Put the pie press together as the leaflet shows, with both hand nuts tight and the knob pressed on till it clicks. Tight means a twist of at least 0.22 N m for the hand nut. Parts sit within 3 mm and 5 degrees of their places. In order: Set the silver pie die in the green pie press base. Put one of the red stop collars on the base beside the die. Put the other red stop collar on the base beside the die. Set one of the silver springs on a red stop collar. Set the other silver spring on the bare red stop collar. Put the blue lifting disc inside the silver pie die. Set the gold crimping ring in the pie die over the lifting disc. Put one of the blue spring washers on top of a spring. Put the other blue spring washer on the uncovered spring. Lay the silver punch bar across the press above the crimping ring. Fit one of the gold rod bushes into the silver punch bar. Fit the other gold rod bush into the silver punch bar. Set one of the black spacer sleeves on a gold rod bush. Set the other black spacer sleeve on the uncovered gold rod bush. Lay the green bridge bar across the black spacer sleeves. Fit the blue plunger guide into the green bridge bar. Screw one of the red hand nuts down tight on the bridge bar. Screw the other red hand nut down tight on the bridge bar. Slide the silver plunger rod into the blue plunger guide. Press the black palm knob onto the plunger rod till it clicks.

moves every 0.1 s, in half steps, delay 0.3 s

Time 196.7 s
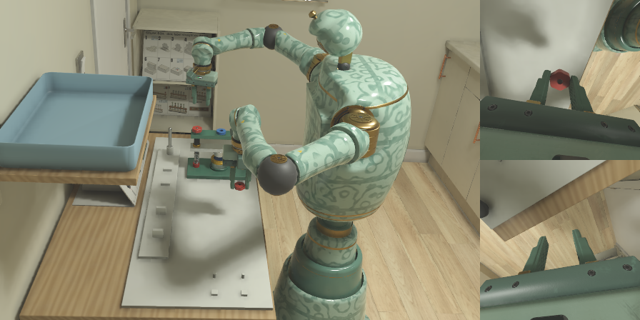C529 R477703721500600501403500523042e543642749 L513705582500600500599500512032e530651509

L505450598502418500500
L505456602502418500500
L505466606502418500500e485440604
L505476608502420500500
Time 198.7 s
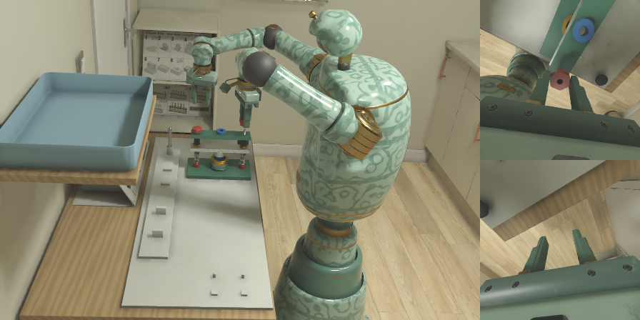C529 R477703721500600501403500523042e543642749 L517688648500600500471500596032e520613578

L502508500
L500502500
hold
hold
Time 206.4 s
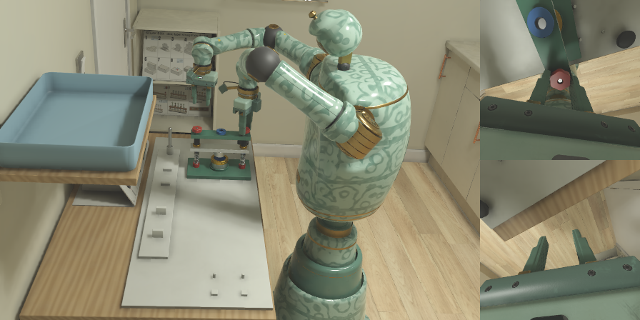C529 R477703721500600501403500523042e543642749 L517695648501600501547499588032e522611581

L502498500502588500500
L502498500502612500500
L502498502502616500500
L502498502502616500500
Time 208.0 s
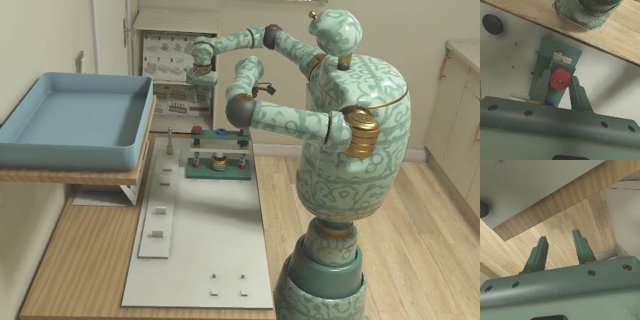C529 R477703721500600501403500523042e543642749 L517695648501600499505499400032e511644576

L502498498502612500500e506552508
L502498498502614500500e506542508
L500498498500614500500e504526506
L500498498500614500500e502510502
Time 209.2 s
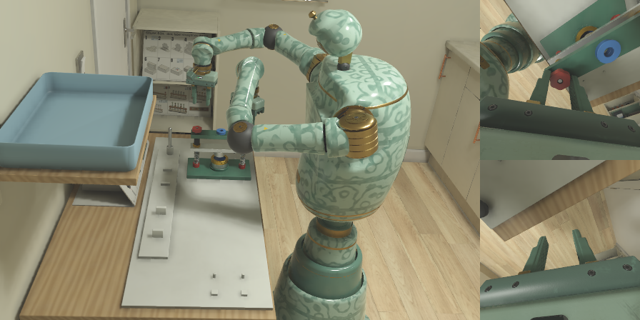C529 R477703721500600501403500523042e543642749 L518695648501600500432501573032e513665580

L498498498500470500514
L498498498500438500511
L500498498500410500500e492472490
L502498500500394500500
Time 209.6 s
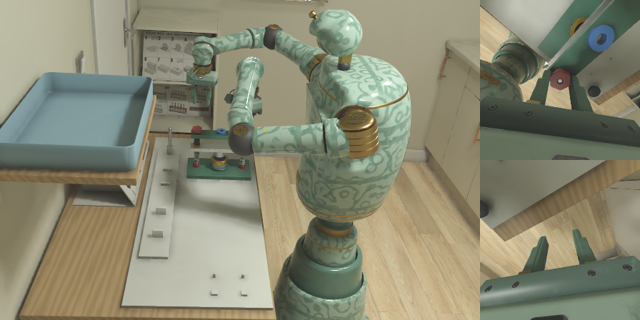C529 R477703721500600501403500523042e543642749 L518695648501600500447501585032e514667581

L502500500500386500500
L500498500500386500500
L502498500502384500500e494456488
L502498500502386500500
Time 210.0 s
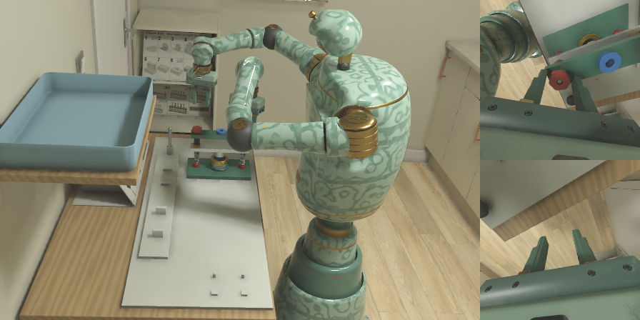C529 R477703721500600501403500523042e543642749 L518695648501600500409501542043e512661579

L502500498500384498500
L500498498500386498500
L500498500500386498500
L502498500500386500500e502456496
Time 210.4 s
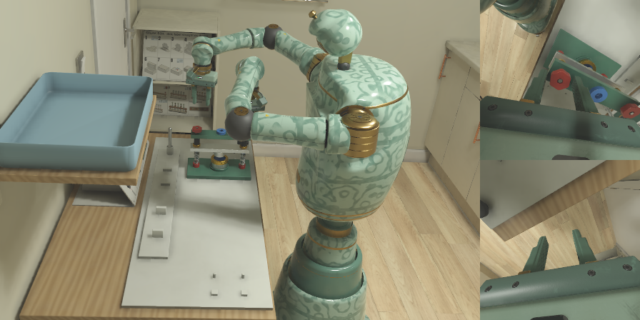C529 R477703721500600501403500523042e543642749 L518695648500600500408500461043e511651576

L502498500500386500500
L502498500500384500500
L502498500500384498500
L502500500500384498500
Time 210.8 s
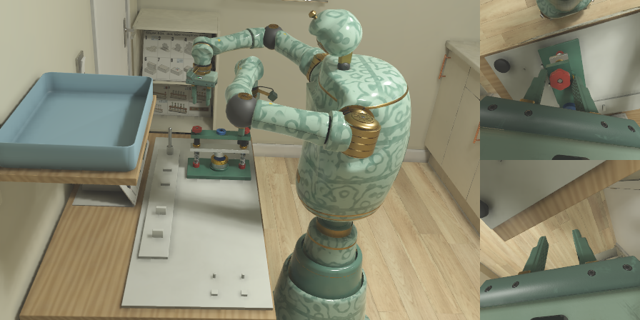C529 R477703721500600501403500523042e543642749 L517695648501600500466500406043e511641575

L502498500500386500500
L502498500500386500500
L502498498500384498500
L502500498500386498500
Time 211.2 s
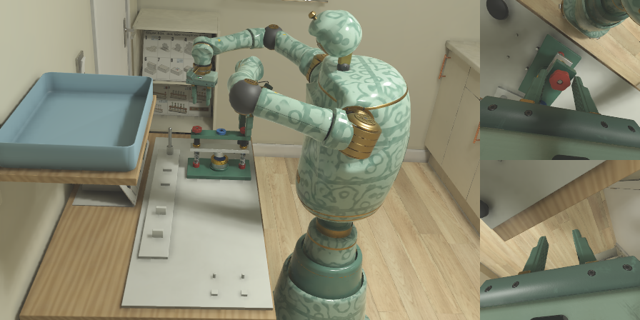C529 R477703721500600501403500523042e543642749 L518695648501600500547500412043e513631576

L502498500498384500500
L502498500498386500500
L502498500500384500500
L500500498500386500500e516472508
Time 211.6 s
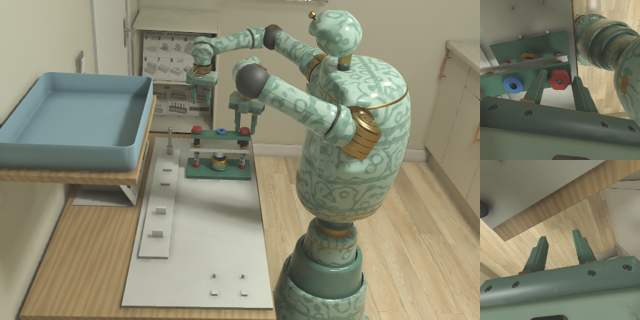C529 R477703721500600501403500523042e543642749 L518695648501600501597499475043e517620577

L500500498500386498500e504492502
L500500500500392498500e500500500
L502500500500430500500
hold
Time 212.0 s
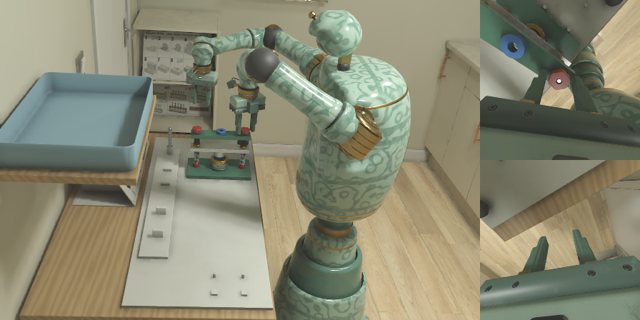C529 R477703721500600501403500523042e543642749 L518695648500600500584500554043e522611581

hold
L500498500500500500479
hold
hold
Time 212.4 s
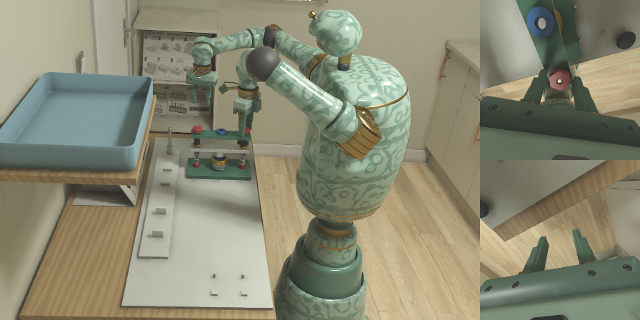C529 R477703721500600501403500523042e543642749 L518695648501600500546499589043e523610581

hold
L502500500502508500500
L502500500502546500500
L502500500500590500500
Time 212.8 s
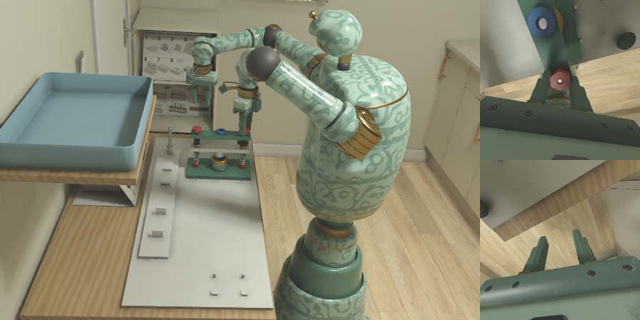C529 R477703721500600501403500523042e543642749 L517695648501600500546500589032e523610581

L502500500500612500500
L502498500502616500500
L502498500502614500500
L502498502502616500500
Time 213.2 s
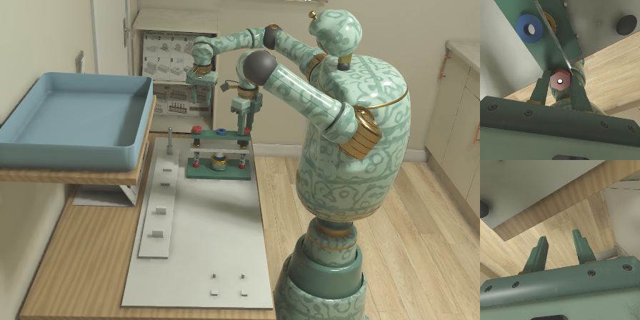C529 R477703721500600501403500523042e543642749 L517695648501600500571499571032e520614580

L502498502502616500500
L502498502502618500500
L502498502502618500500
L502498500502614500500
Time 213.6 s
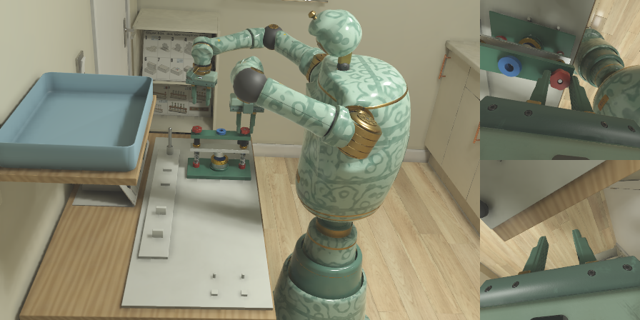C529 R477703721500600501403500523042e543642749 L517695648501600500600499496032e515625576

L502498500502616500500
L502498500502616500500
L502498500502616500500
L502498500502616500500
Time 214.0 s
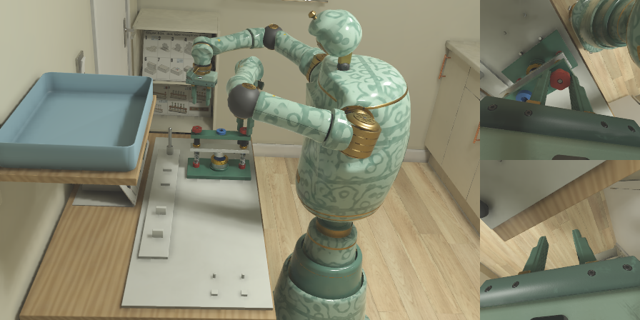C529 R477703721500600501403500523042e543642749 L517695648501600500564499423032e512636575

L502498500502616500500e500556504
L502498500502616500500
L502498500502616500500
L502498500502612500500e506552508
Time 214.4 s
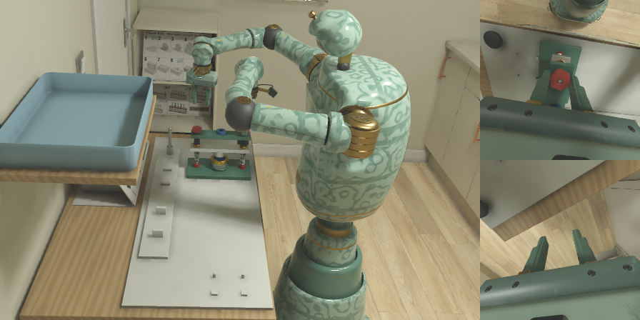C529 R477703721500600501403500523042e543642749 L517695648501600500486500401032e511646576

L500498500502614500500
L500498498502614500500e504528504
L500498498502614500500e500510500
L500498498502616500500e500504498
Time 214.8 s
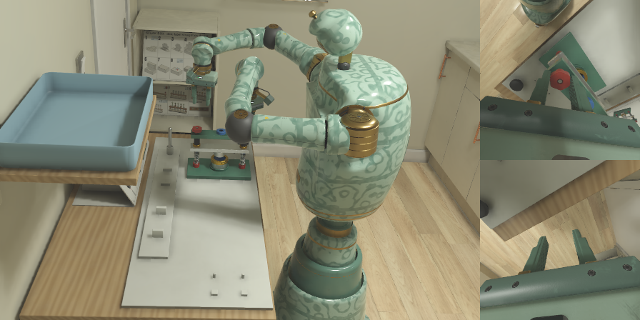C529 R477703721500600501403500523042e543642749 L518695648501600499417500444032e512657578

L500498498500614500500
L500498498500610502500
L498498498500598502500
L498498500500580502500
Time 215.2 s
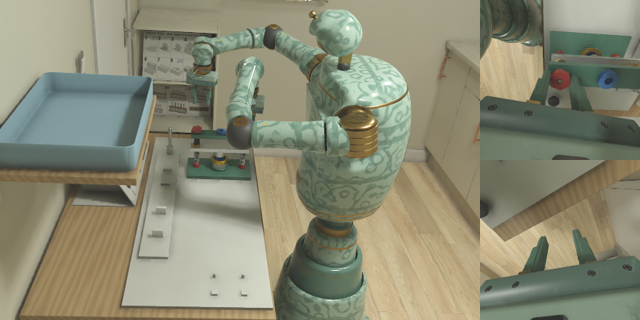C529 R477703721500600501403500523042e543642749 L518695648501600500403501524032e512661578

L498498500502546502500
hold
hold
hold
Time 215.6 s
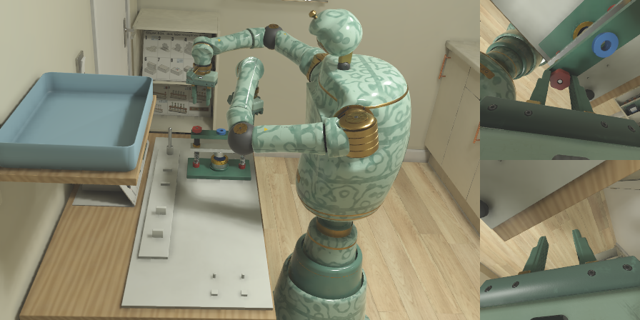C529 R477703721500600501403500523042e543642749 L518695648501600500441501581032e514666580

L498498500500468500514
L498498500500434500511
L500500498502408500500e490472488
L502500498502394500500
